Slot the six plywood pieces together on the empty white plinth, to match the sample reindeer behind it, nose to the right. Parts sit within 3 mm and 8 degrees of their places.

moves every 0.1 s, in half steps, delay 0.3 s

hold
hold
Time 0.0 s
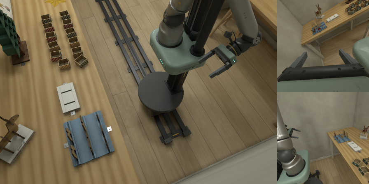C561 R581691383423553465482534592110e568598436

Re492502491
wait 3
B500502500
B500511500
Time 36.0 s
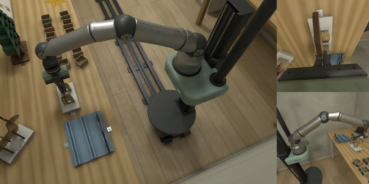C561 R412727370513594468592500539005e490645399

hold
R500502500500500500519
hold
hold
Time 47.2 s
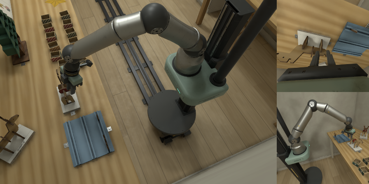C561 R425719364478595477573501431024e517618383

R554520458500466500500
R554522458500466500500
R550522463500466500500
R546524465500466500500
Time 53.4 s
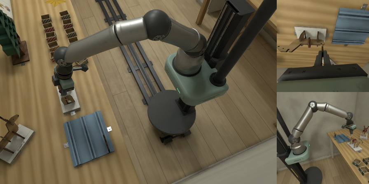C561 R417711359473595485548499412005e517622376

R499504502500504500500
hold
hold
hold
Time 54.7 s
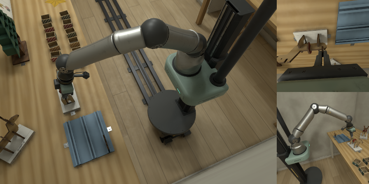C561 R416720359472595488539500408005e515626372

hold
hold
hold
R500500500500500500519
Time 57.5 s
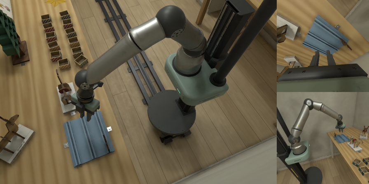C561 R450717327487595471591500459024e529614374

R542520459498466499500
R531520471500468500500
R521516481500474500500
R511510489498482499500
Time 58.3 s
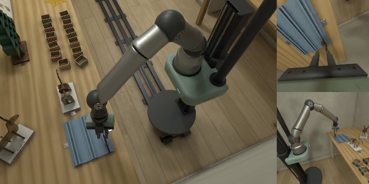C561 R467724311501595467600500503024e527617372

hold
R500500500500496500500
R500502500502492501500
R500508500502484501500
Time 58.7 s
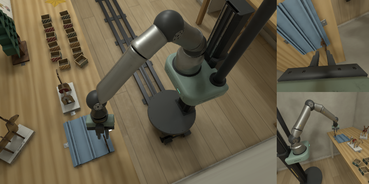C561 R467724311502594467600500505024e527617372

R503510500500476500500
R502512501500472500500e484514498
R503516500500470500500e484516495
R504526498500472500500
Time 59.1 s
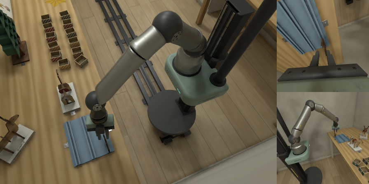C561 R467726311505595468599500517024e525619372

R500534500500480500500
R500544503500488500500
R500548500500494500500
R500544500
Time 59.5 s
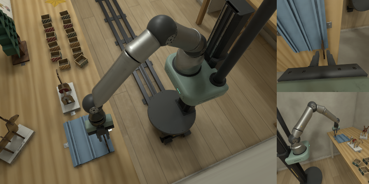C561 R467731311511595470593500536024e520623371

R500536500
R500522500
R500510500
R500504500
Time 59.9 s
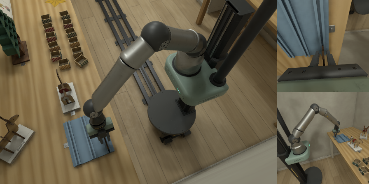C561 R467740311512595471592500539024e517627370

hold
R500500500500500500476
hold
hold
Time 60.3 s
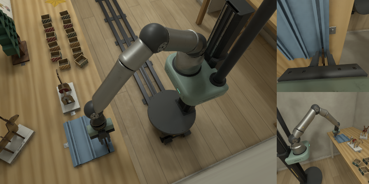C561 R467742311512595471592500538024e516628369

hold
hold
hold
R500496500
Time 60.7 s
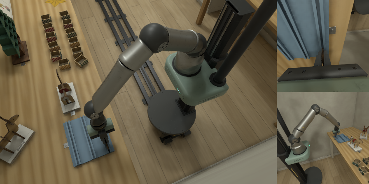C561 R467742311512595471592500538006e516628369

R500488500
R500478500500502500500
R499470502500506500500
R493464505500512500500
R489458511500520500500
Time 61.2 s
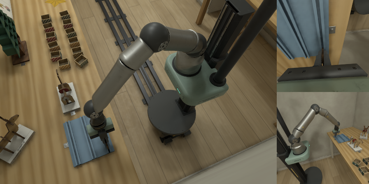C561 R467740311512595471592500538006e516628370

R481458524500528500500
R474456533500534500500
R462456544500536500500e522474515
R456454552500534500500
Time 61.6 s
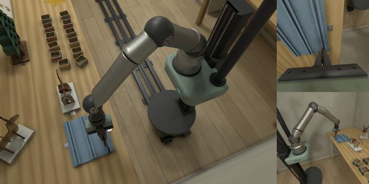C561 R465731314507595469597500524006e521621373

R452452561500534500500
R447452570500534500500
R444456573501534498500
R440458575503534500500
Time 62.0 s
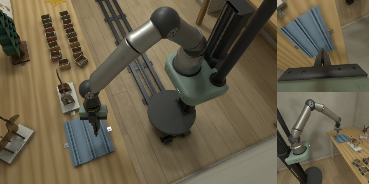C561 R457722323500595468600500500006e524617376

R439458577502532501500
R440458575499530502500
R441462578500530500500
R438464578500532500500e487502513
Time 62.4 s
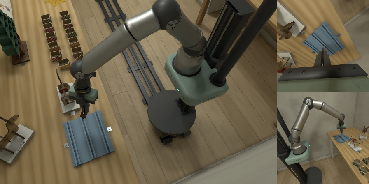C561 R444712340492595470596500474006e524613382

R439468577500532500500e485506509
R441470578500534500500
R440472580500534500500
R442476577500534500500
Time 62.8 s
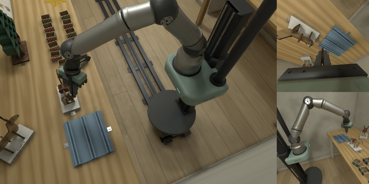C561 R429702359484595473586500449006e521613387

R447484570502536501500
R453488562502536501500
R461496553500536500500
R468504544500534500500
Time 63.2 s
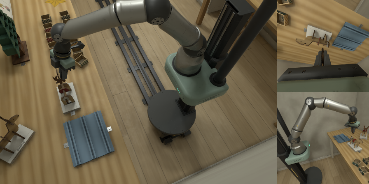C561 R417698374478595477571500430006e517615390

R476508530499530502500
R485510519500526503500
R491510511502518501500
R496506505500510500500
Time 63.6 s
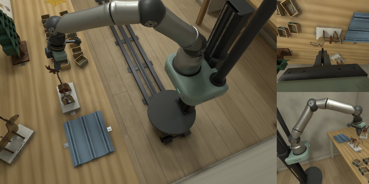C561 R408697386472595485548500412006e512619390

R499504502500506500500
hold
hold
hold
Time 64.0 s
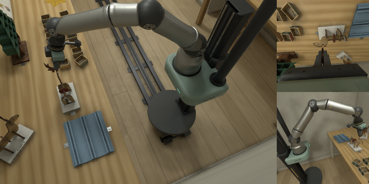C561 R407699388470595488539500408006e512620389

R500506500
R500514500498498499500e495508493
R500522500e492510494
R501524498
R500522500
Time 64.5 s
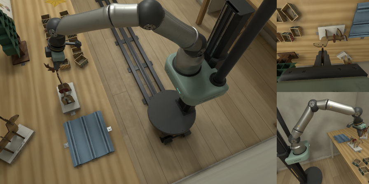C561 R407700388470595488539500408006e511621388

R500520500
R500524500
R500526500
R500524500
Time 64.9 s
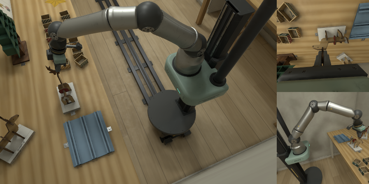C561 R407705387471595487539500408006e510622388

R500518500
hold
R500502500
hold
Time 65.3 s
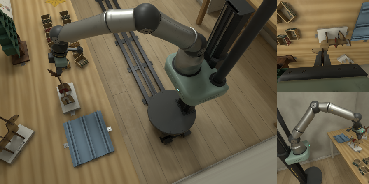C561 R407710387471595487539500408006e509623387

hold
R500500500501500498518
hold
hold
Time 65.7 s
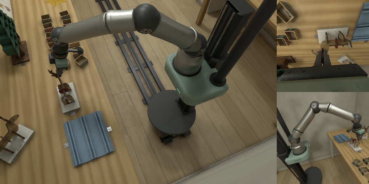C561 R407711387471595487539500408006e509624387

hold
hold
hold
R502492501
R506482502
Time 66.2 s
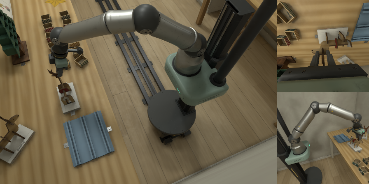C561 R407711387471595488539500408024e509624387

R512466504
R516452505500500500540
R525444510500500500540
R533444516500500500540
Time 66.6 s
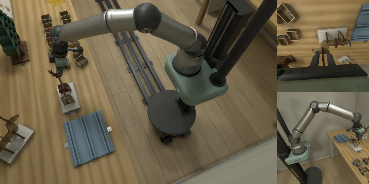C561 R408707388471595488539500408024e511622388

R547454522500500500540
R557468525500500500540
R561480526500500500536
R557490525
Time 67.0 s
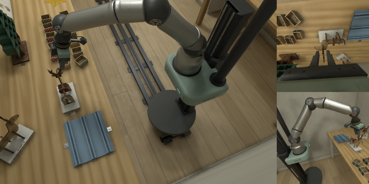C561 R414696391471595488539500408038e517616390

R542494518
R525496510
hold
hold
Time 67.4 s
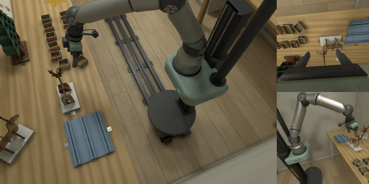C561 R428692397470595487539500408089e530605395

R500500500
hold
hold
hold
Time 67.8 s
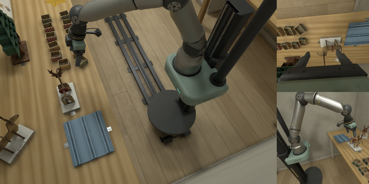C561 R429692397471595488539500408089e531605395

hold
hold
hold
hold
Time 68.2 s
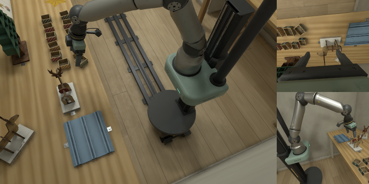C561 R429692397471595488539500408089e531605395

hold
hold
hold
hold
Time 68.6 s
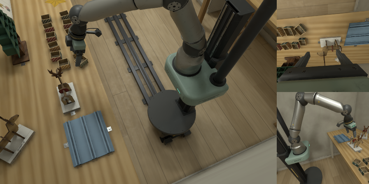C561 R429692397471595488539500408089e531605395

done
